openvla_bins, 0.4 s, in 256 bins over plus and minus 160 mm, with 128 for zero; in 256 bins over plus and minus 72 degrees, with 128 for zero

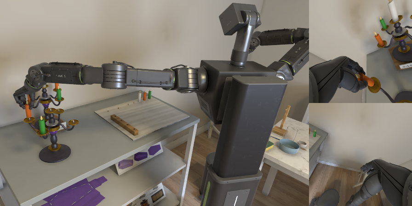R 524 -243 1499, -8 91 41, -24 -42 87, 81, tips 13 -10 103, 18 89 104, 3 90 105, -11 90 102, -24 88 86. L -542 15 1014, -12 90 43, 95 22 -21, 12, tips 14 -27 105, 20 -52 105, 5 -52 105, -9 -36 47, -18 -35 43. Base. Camera 1543, 9 -91 -42

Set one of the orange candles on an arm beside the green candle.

128 128 128 128 128 128 255 128 128 128 128 128 128 128 128 128 128 128 128 128 128 128 127 138 133 128 128 128 0 128 128 128 128 128 128 128 128 128 128 128 128 128 128 128 128 128 128
